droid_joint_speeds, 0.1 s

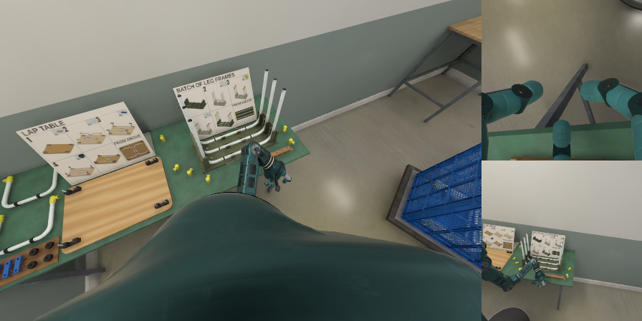R joints 20 11 99 -62 -110 -92, 354 -246 67, -8 -32 -94, 59 74 -31, 42, tips 0 -29 153, 25 15 152, -25 15 152. Torso joints 604. Base. Camera 95 -13 781, 48 -10 -87, -20 -98 0

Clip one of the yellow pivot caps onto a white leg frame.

[-0.79, -0.27, 0.53, -0.33, -0.07, -0.48, 0.71, 0.000, 0.000, 0.000, 0.000, 0.000, 0.000, 0.000, 0.000, 0.000, 0.000, 0.000, 0.000, 0.00]
